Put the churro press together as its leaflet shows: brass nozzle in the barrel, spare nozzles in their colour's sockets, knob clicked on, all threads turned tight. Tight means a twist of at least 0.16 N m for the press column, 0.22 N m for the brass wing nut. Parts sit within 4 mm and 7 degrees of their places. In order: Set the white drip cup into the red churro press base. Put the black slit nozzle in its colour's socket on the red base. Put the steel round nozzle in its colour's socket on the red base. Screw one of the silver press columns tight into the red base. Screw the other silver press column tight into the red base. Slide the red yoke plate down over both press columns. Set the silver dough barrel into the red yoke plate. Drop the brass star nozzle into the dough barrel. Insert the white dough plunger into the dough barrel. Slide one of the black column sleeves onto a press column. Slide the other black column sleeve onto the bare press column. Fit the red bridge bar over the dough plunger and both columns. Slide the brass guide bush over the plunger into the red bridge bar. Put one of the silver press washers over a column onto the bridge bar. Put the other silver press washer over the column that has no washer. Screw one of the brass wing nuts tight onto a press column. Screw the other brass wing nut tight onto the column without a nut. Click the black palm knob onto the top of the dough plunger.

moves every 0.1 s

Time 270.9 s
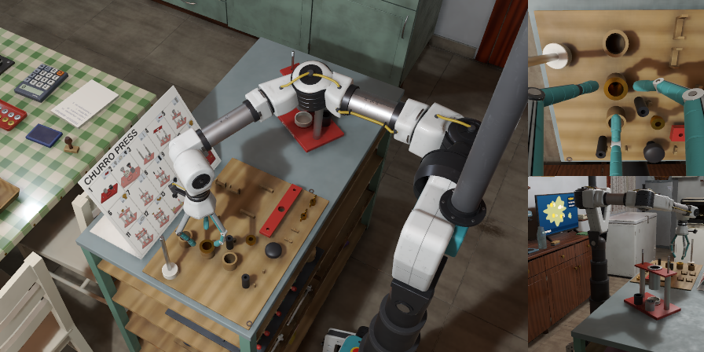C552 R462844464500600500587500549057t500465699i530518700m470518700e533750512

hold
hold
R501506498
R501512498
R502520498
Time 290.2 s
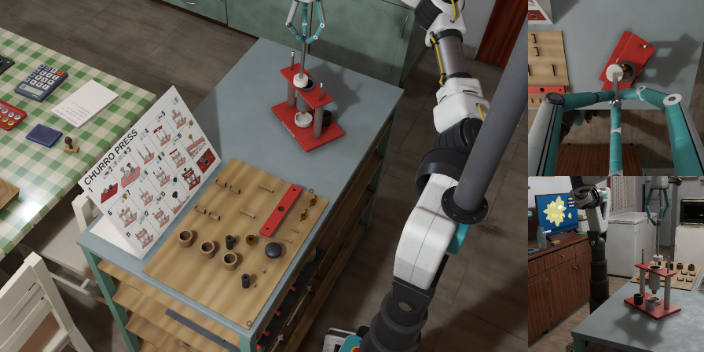C552 R533771587500600499587501550006t500492698i508505699m491505699e612723554

R511509513
R505506504
hold
hold
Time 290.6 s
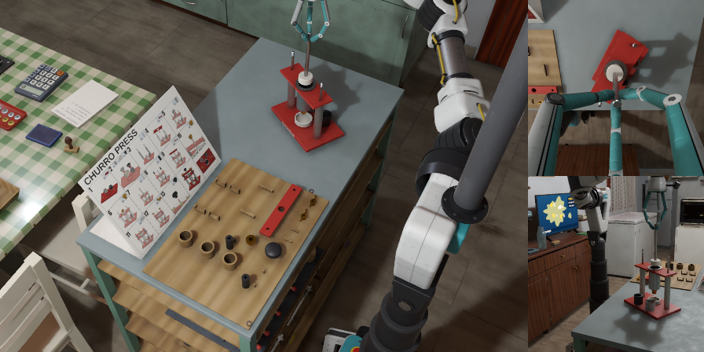C552 R535774591500600500587500550006t500492699i508505699m491505699e614725555

hold
hold
R502499499
R503501500
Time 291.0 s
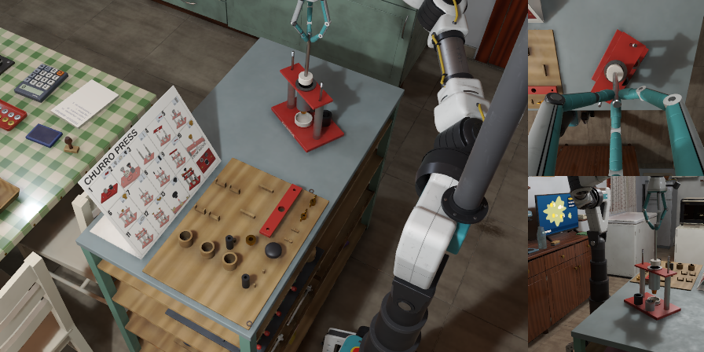C552 R535774591500600500587500550006t500492699i508505699m491505699e614725555

R503502500
R503503499
hold
R501500498
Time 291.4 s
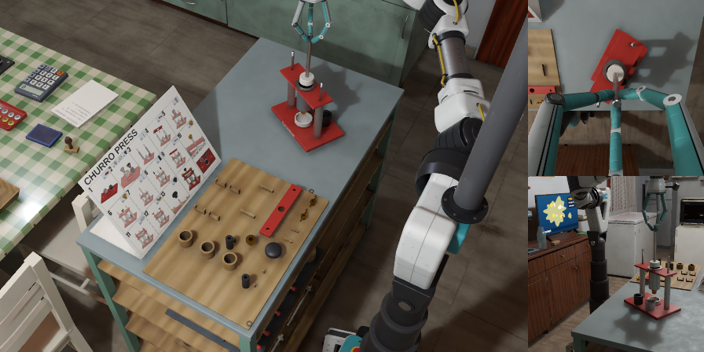C552 R536775591500600500587500550006t500492699i508505699m491505699e615726555

hold
hold
R500499498
R500500498
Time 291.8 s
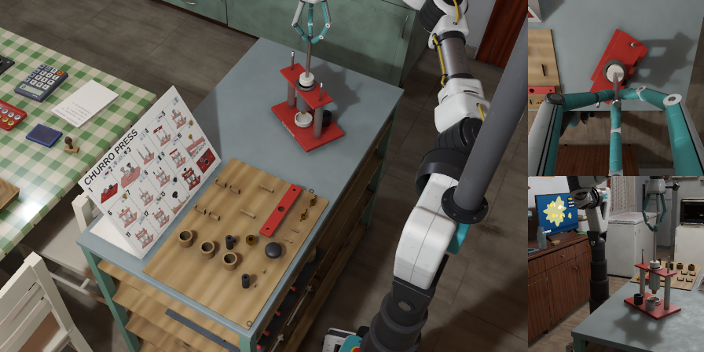C552 R536776591500600500587500550006t500492699i508505699m491505699e615726555

R500501498
R500502498
R501502498
R501502498
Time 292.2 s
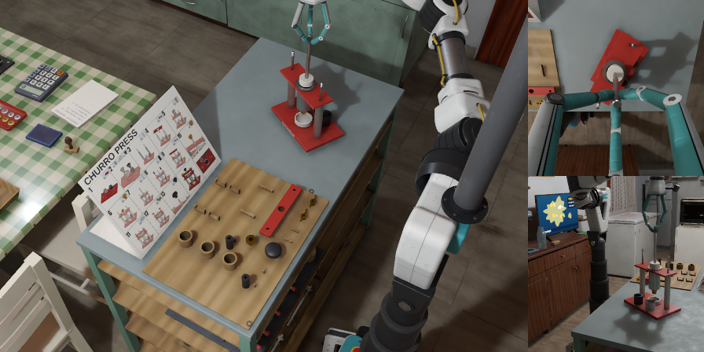C552 R536777591500600500587500550006t500492699i508505699m491505699e615726555

R501501498
hold
hold
hold
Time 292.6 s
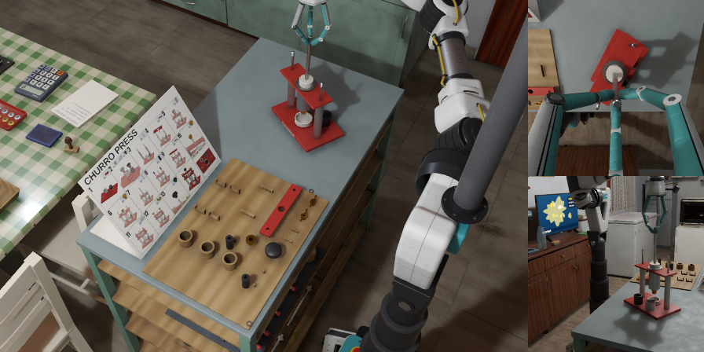C552 R536778591500600500587500550006t500492699i508505699m491505699e615727555

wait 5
R501505497
R501514497
R501525497
R500532498
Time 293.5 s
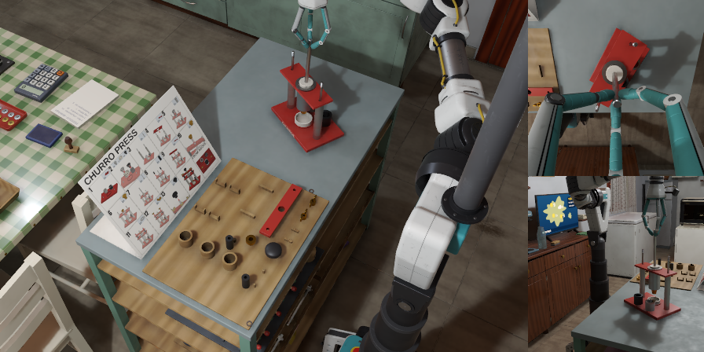C552 R536782591500600500587500550006t500492699i508505699m491505699e616728555

R500536498
R500537498
R501532498
R501526498
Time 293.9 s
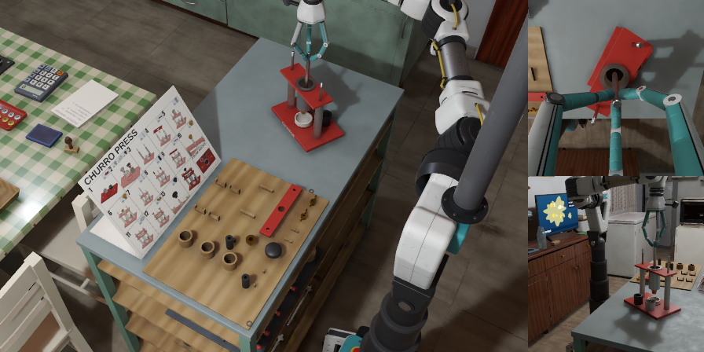C552 R536794591500600500587500549006t500492699i508505699m491505699e618733556

R501518498
R501511498e501501500
hold
hold
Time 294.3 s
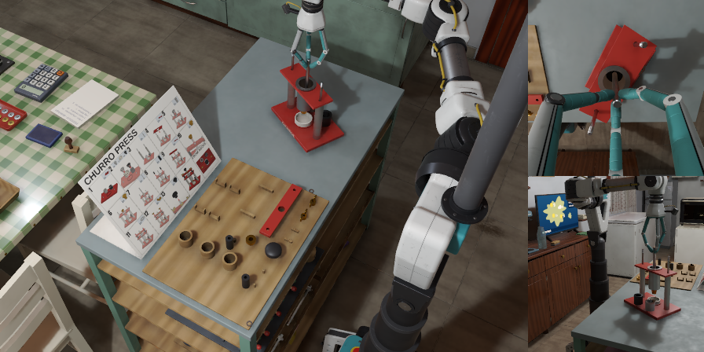C552 R536799591500600500587500550006t500492699i508505699m491505699e619734556

Rt500511496i479489490m521491491
hold
hold
R500499498t500506498i489494496m511495496
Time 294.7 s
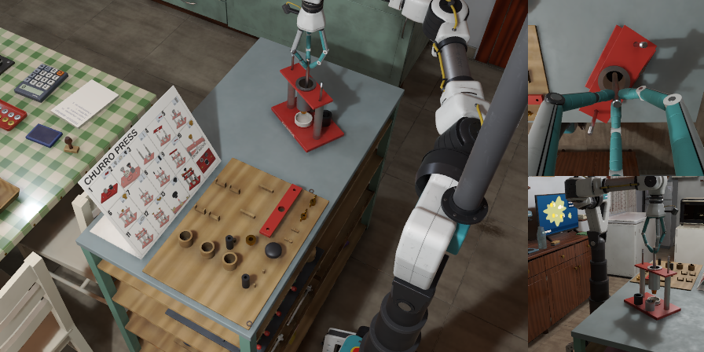C552 R536799591500600500587500550007t500491699i509505700m491505699e619734556

Rt500501500i500500501m500499500
Rt500499500i501501500m499500500
R501499498t500499500i501501500m499501500
Rt500498499i501501499m499501499
Rt500497500i502501500m498501500
Rt500497500i502501500m498502500
Ri502501500m499501500
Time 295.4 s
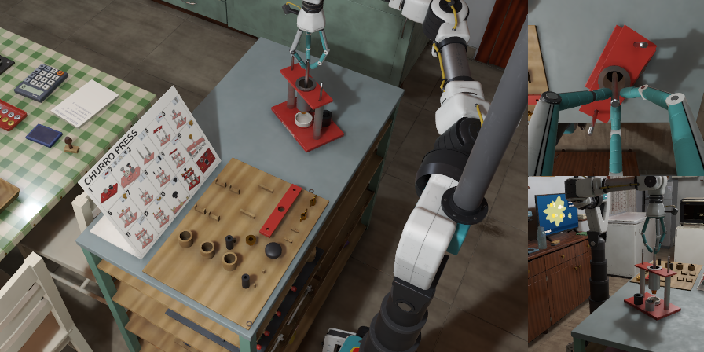C552 R536799591500600500587500550015t500487699i512507700m488507699e619734556

R500494498
R500485498
R500474497t500495500i505503500m495503500
R500464495t500490501i508504500m492505501
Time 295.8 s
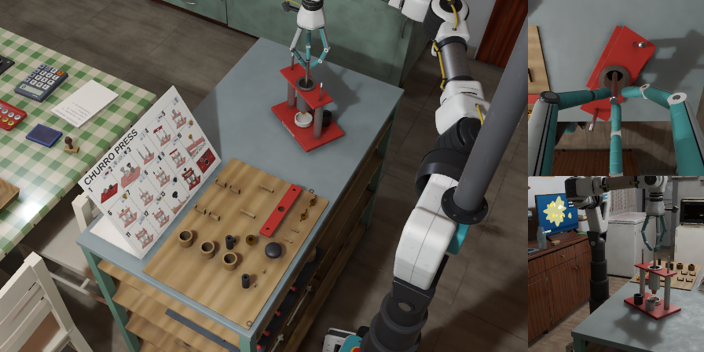C552 R536796591500600500587500549019t500484699i514509700m486508699e618733556

R496463483
R490471464m496502500
R485487447t500499500
R482503436
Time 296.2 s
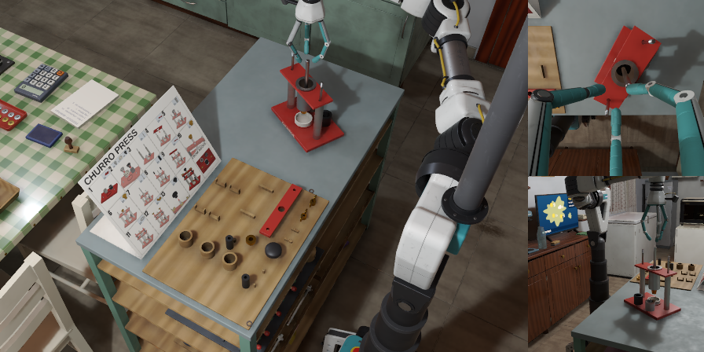C552 R533787583500600500587500550035t500476700i521512700m479512699e617730556

R481515432
R481521431e493504501
R481523431e489501500
R481524431
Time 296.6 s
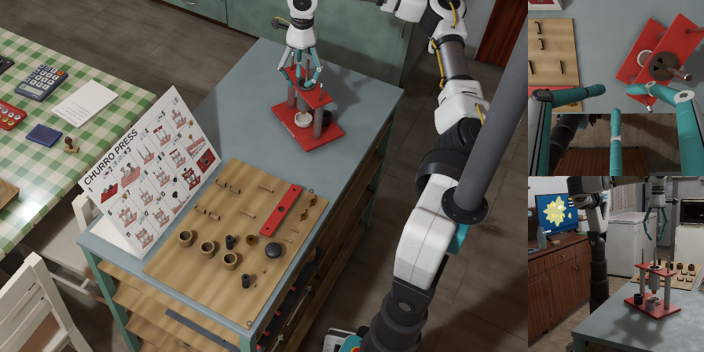C552 R527793561500600501587499549035t500476700i521512700m479512699e615730556

R481524431
R481524431
R481524431
R481524431
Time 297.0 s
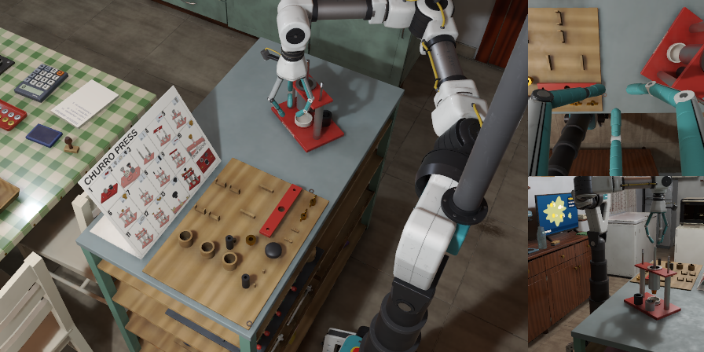C552 R520801539500600501587499550035t500476700i521512700m479512699e607731555

R481524431e466501496
R481523431e463500494
R481523431e460500492
R481524431e456501489
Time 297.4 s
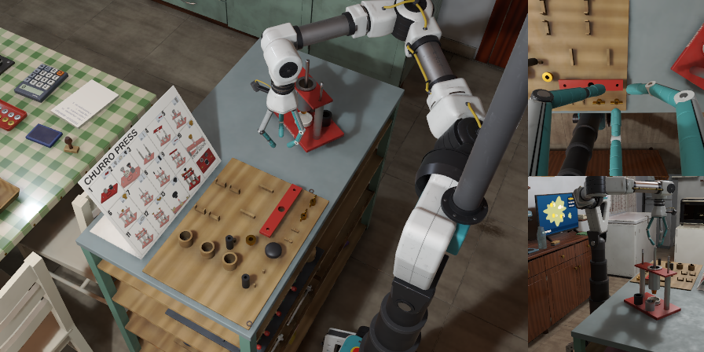C552 R514809518500600501587499550035t500476700i521512700m479512699e594730553

R481524432
R481524431
R481524431
R482524431
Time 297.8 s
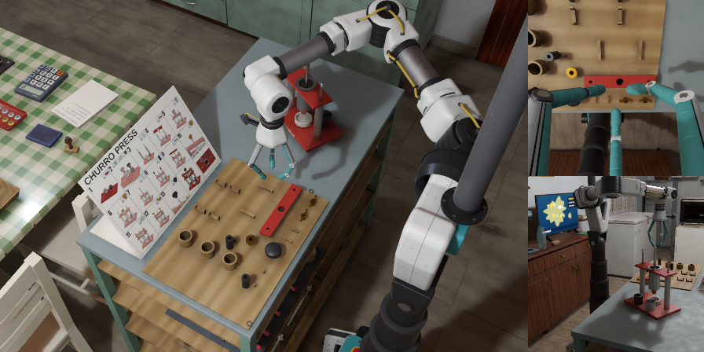C552 R507817496501600501587499549035t500476700i521512700m479512699e576731548

R481524431
R481524432e448508469
R481524431
R481523432
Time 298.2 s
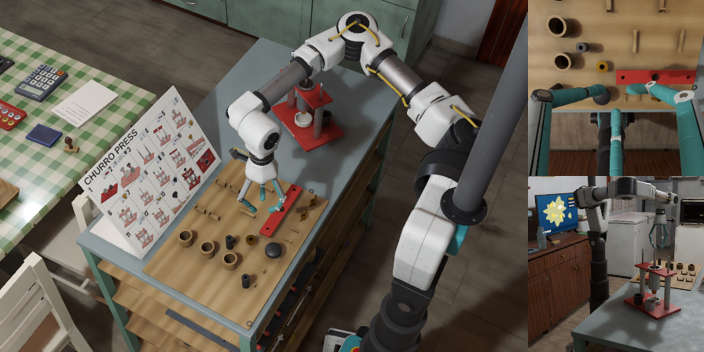C552 R500825474501600501587499549035t500476700i521512700m479512699e558734537

R481524431
R481524432
R482525433
R483526436
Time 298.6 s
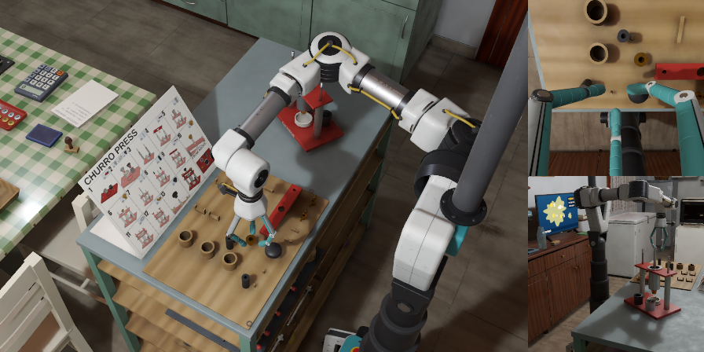C552 R494834452501600501587499550035t500476700i521512700m479512699e541738523

R486528447
R490530463
R495526480
R498517491
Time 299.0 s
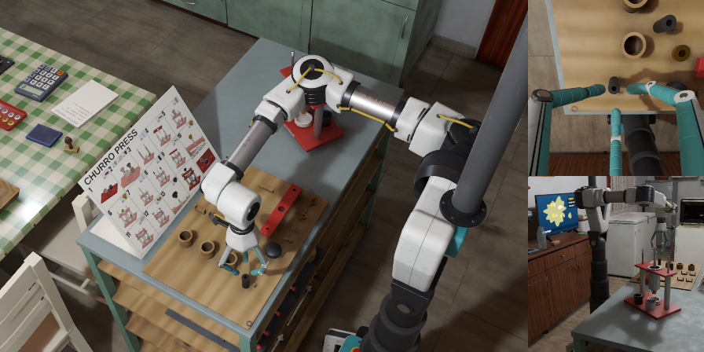C552 R490843438501600501587499550035t500476700i521512700m479512699e532745511

hold
hold
hold
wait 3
R500499499
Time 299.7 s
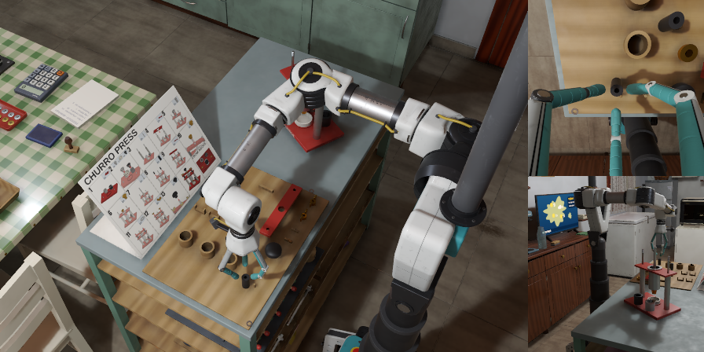C552 R489845438500600500587500550035t500476700i521512700m479512699e532746511

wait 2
R501506499e500501500
R501513499
R501520499
R501524499
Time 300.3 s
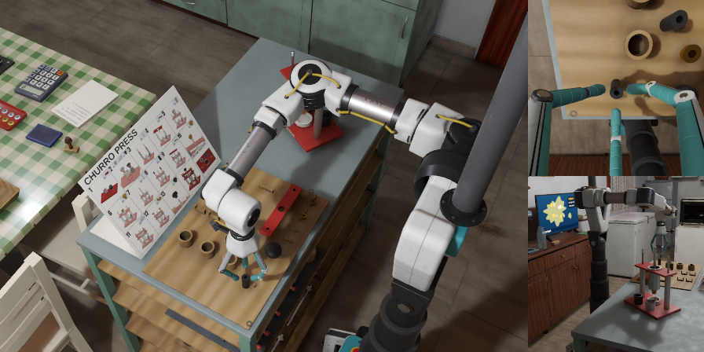C552 R489848438500600500587500550035t500476700i521512700m479512699e532747510

R501522499
R501518499
R501511499
hold
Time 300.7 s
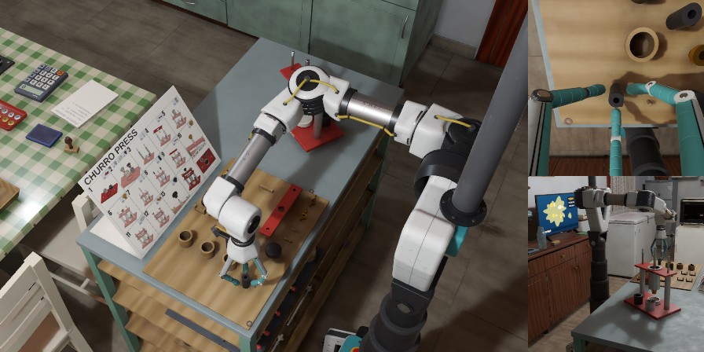C552 R489855438500600500587500550035t500476700i521512700m479512699e531751510

hold
Rt500503500i497498500m502499500
Rt500506500i495497500m504498500
R500499499m504498500
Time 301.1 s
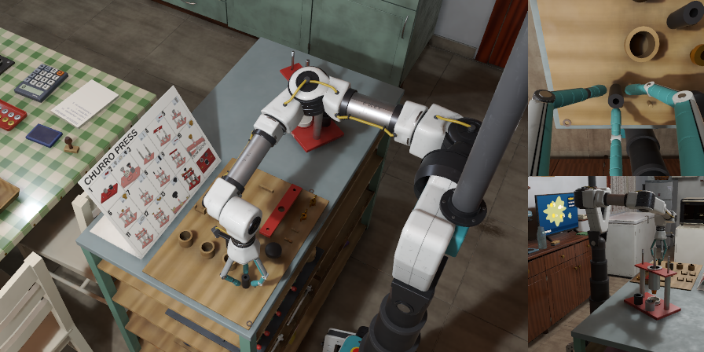C552 R490856438500600500587500550029t500479700i518510700m481511699e531752510

Rt500506500i495497500m504498500
Rt500505500i495497500m504497500
Rt500505500i495497500m504497500
Rt500501500i499500500m504497500
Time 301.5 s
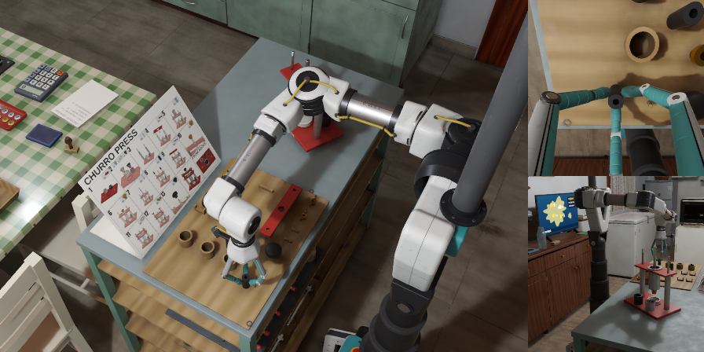C552 R490856438500600500587500550019t500485700i513508700m485509700e531752510

Rt500504499i495497498m503498499
Rt500508497i490494496m508495497
Rt500509497i489493496m509495496
hold
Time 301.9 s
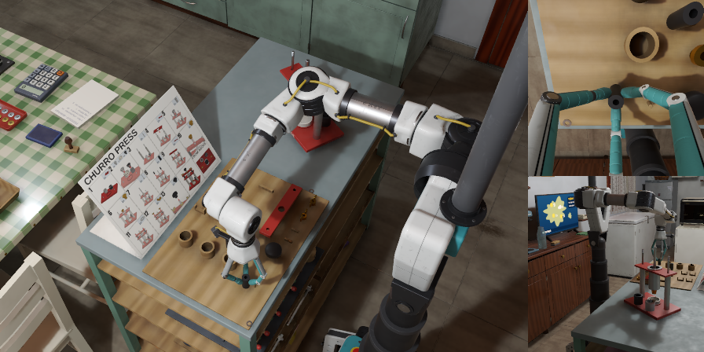C552 R489856438500600500587500550017t500486699i512508700m486508699e531752510

Rm509495496
hold
hold
R501490498
